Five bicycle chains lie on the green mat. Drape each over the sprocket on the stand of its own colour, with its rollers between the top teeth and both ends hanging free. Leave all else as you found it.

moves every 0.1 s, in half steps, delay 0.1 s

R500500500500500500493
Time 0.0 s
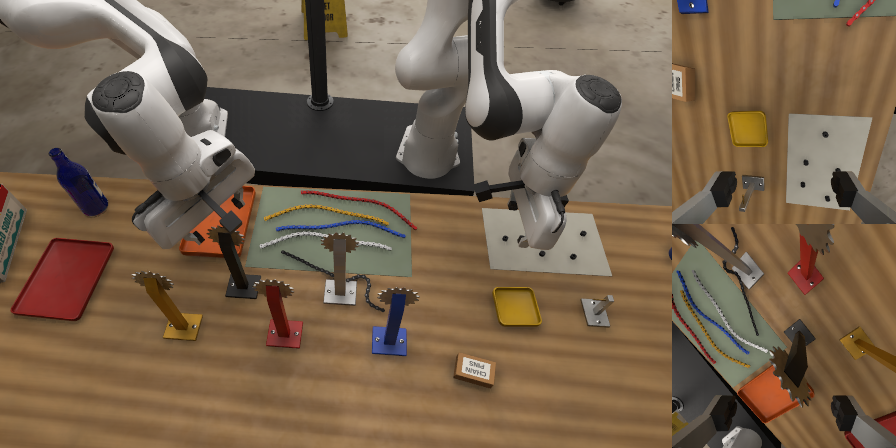C555 R449660365522598499430515430080e365597460 L587675371489599491507510599080e568578483

R501500504502506499500
R504500512504518499500
R511500527508536501500
R517498542513558500493
R523498556517576499500
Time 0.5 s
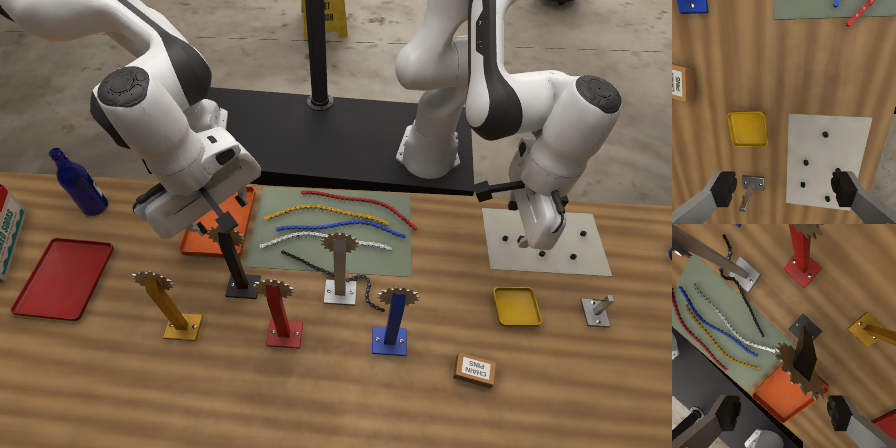C555 R451660371522597499414519453066e368592466 L587676371489599491507510599080e568578483

R525500564520590500493
R527500570523596500500
R528500572523598500493
R523500566524598499500
R523500558524596499493
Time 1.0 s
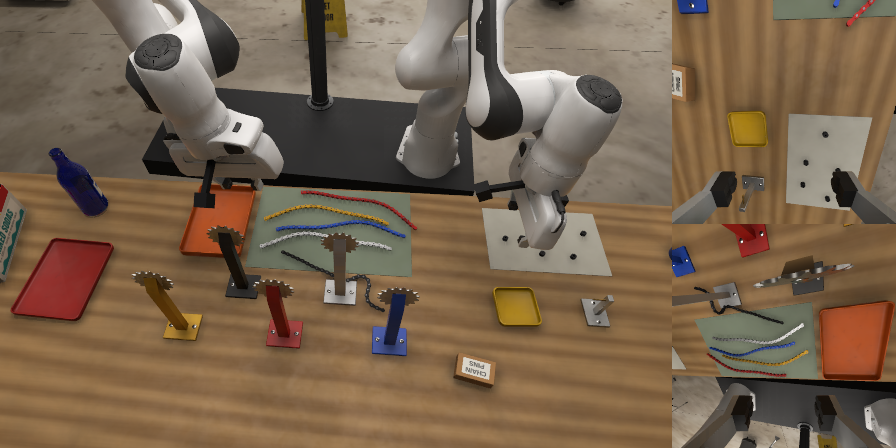C555 R458660389522598499413520544052e376582482 L587675371488599491507510599080e568578483

R516498543522596498500e507490532
R512498529523596500493e512490529
R505498516524596499500e515494519
R501498504523596497493e517494515
R501498502522596498500
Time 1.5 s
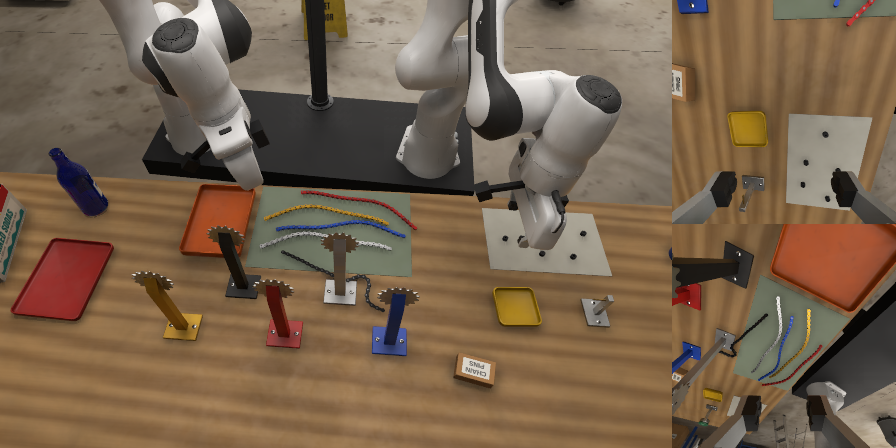C555 R461660396523597499486504599031e380580489 L587675371489599491507510599080e568578483

R501500502523596500493
R500500500523598500500
R499500498523598500497e517496509
R500500500523596500500e517496509
R500500500522596498500e513498507
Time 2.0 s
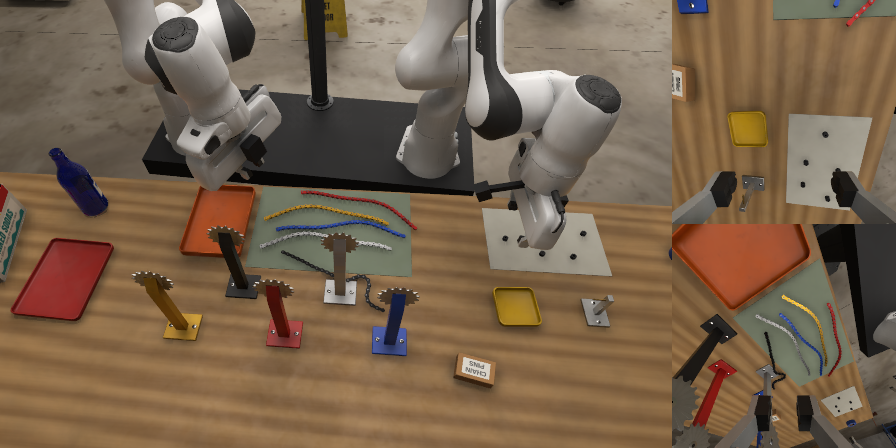C555 R461660396522598499572485567021e384579492 L587676371489599491507510599080e568578483

R502504499520598497500
R504514499519598495500
R508528497517598489500
R509540495512598483500e511498504
R512550493510598477500e518498504
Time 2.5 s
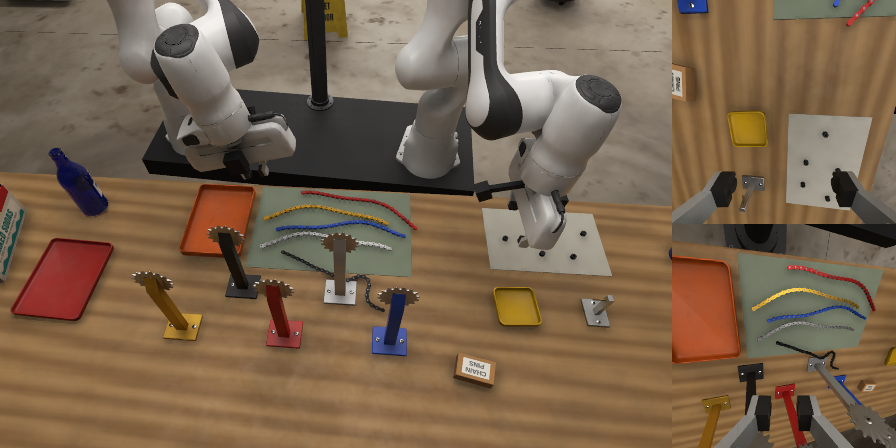C555 R462666395527596493593472477021e386579493 L587675371489599491507510599080e568578483

R515558493509598473500e520500497
R514562492511598469500
R515560493515596463500
R514552495513582465500
R509540495511560471500
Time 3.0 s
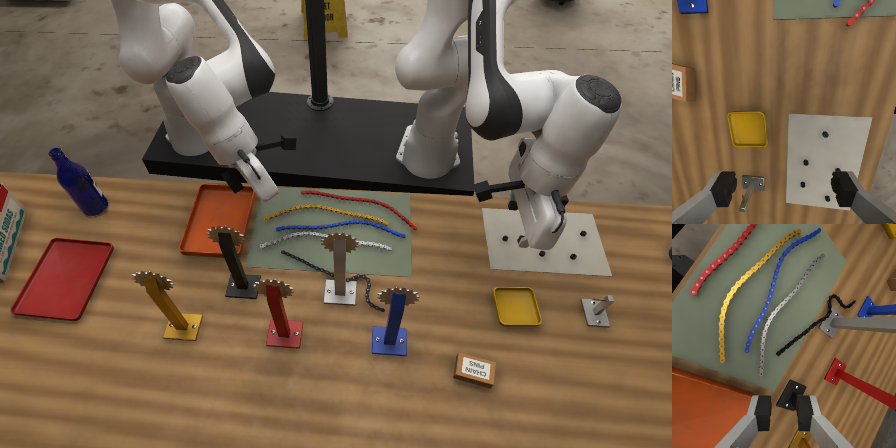C555 R466681393540588473528461412021e396579490 L587675371489599491507510599080e568578483

R508532497510546477500
R508530497508542478500
R508530497510544477500
R508532497513544475500e564514504
R509532495514544472500
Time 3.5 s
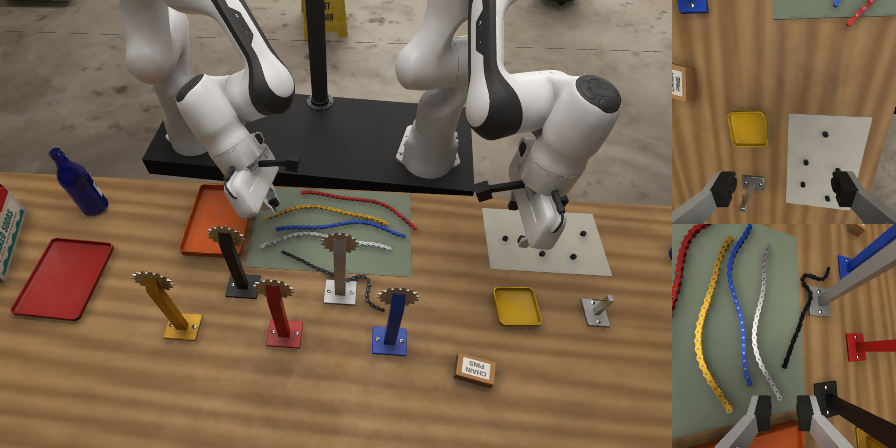C555 R468690393546581463479469407021e411582490 L587675371489599491507510599080e568578483

R509530495514544472500
R509534495517548467500
R508538494519550462500
R508530497515540468500
R503518498510524480500
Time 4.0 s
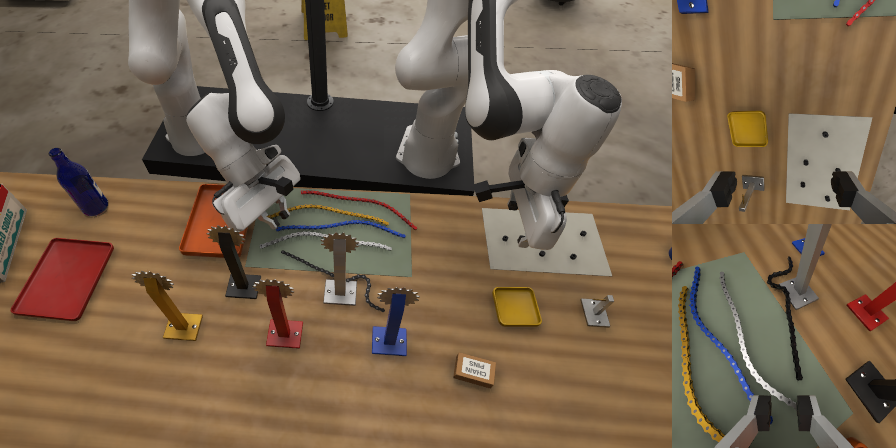C555 R471699391551572452435495424021e425587490 L587676371489599491507510599080e568578483

R500508500505510491500
hold
hold
R500500500500500500500
hold
hold
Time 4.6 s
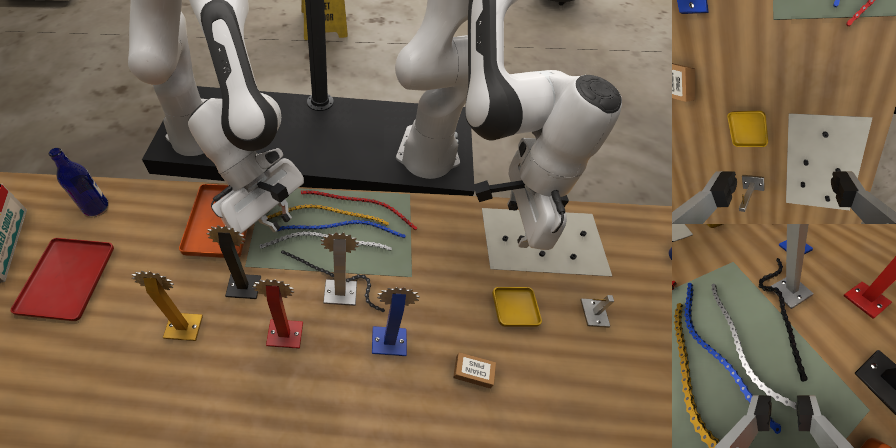C555 R471700391552571452432500427021e426587490 L587675371489599491507510599080e568578483

R508502494
R515506483e518512491
R531514465e541526484
R544522446
R555526440
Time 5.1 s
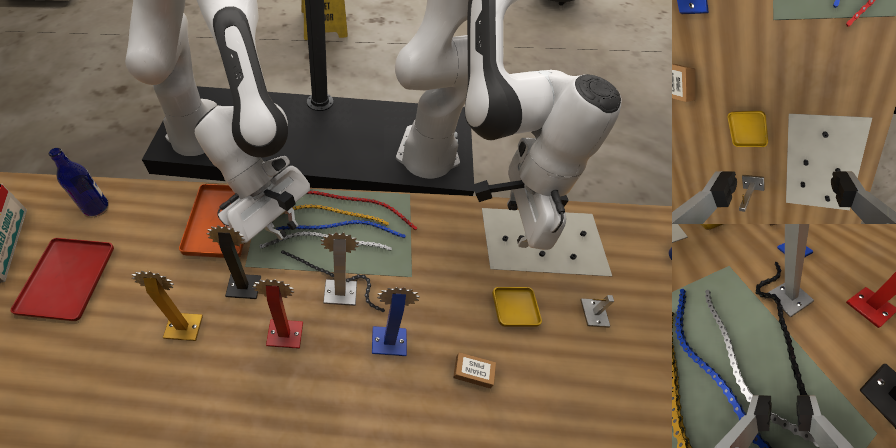C555 R477703384551571452432500427021e435593487 L587675371489599491507510599080e568578483

R553528438
R540530451
R528532471
R513526485
R505518494e508514491
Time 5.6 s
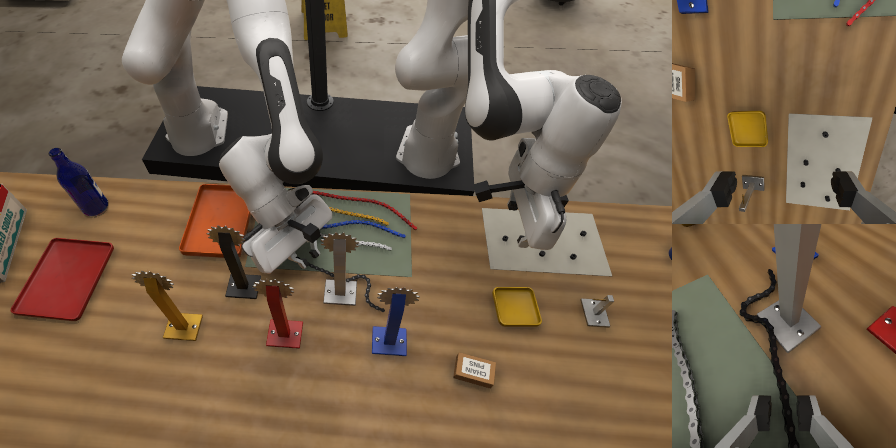C555 R487711373551571452432500427021e447605482 L587675371489599491507510599080e568578483

R502512499
R500506500
R501504502
R499502498
hold
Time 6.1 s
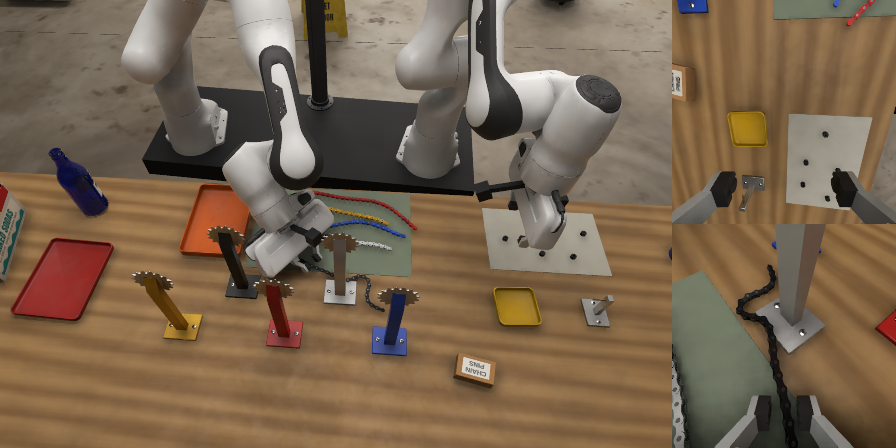C555 R487713373552571452432500427021e448606481 L587675371489599491507510599080e568578483

R500502500
R500500500500500500493
R500500500
hold
hold
R500500500500500500494
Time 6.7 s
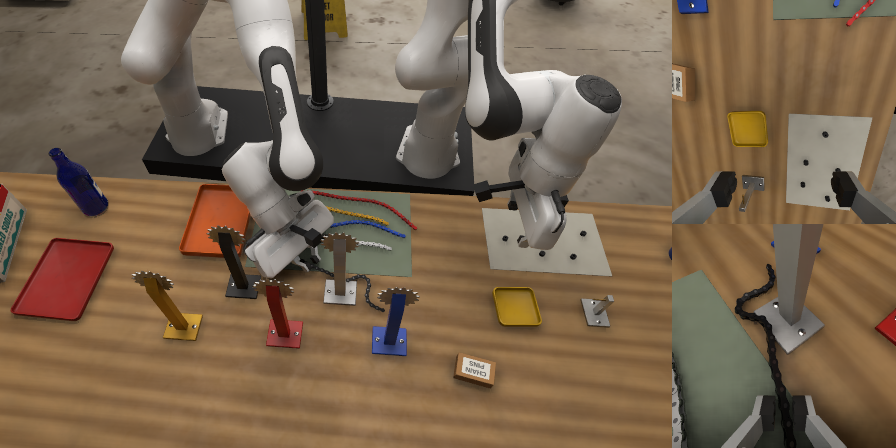C555 R487713373552571452432500427014e448606481 L587675371489599491507510599080e568578483

hold
R500500500500500500497
hold
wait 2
R500498500
R500494500
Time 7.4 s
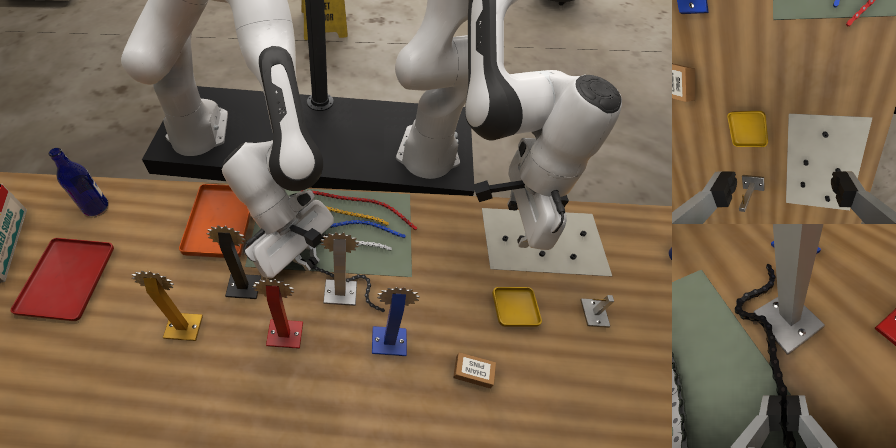C555 R487713373552571452432500427005e448606481 L587675371489599491507510599080e568578483

R500488500
R500482500
R500476500
R501472502
R501466504
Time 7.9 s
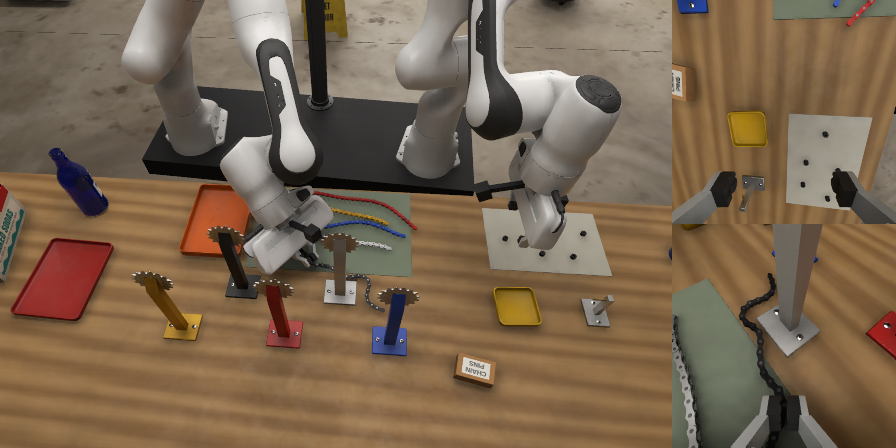C555 R487707373552571452432500427005e445603482 L587675371489599491507510599080e568578483

R501460507
R503460513
R506462518e470472510
R508460524500498500500
R506460528502496499500
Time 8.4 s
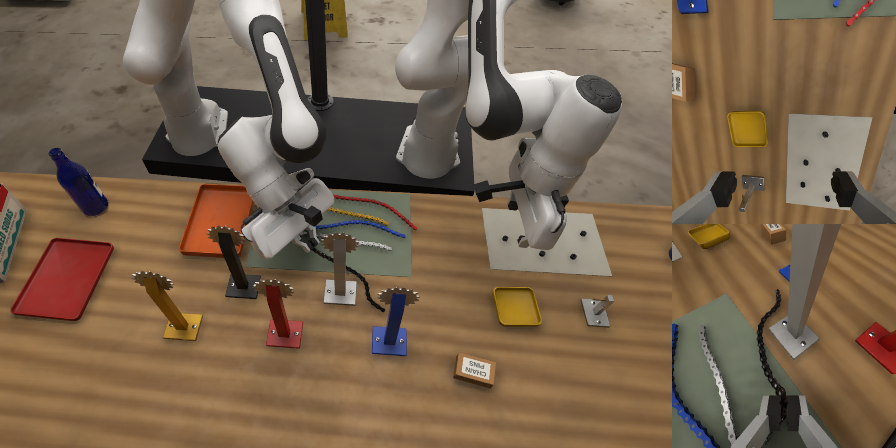C555 R488696377552571452432500427005e438596485 L587675371489599491507510599080e568578483

R510460535500494497500
R512456539499490498500
R511454537499486498500
R509452534499482496500
R508448527499478496500
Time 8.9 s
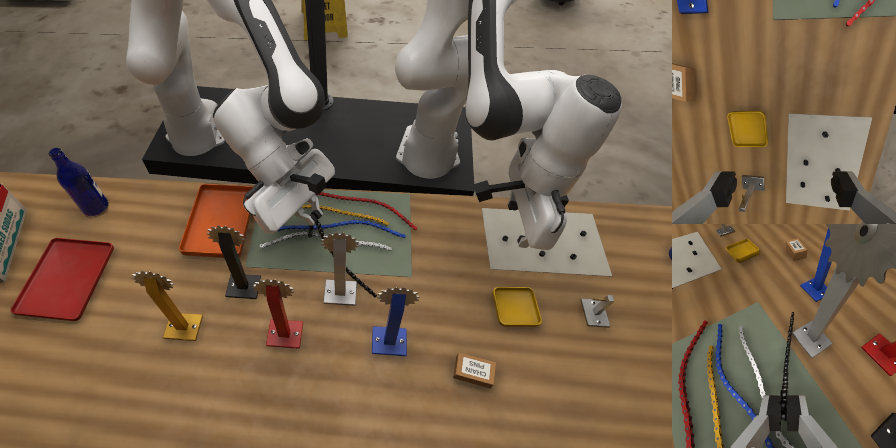C555 R491684387559569457441501419005e425587490 L587675371489599491507510599080e568578483

R507444522498474494500
R505442516498470494500
R500440510498470494500
R497438502498470494500
R492436493498470494500
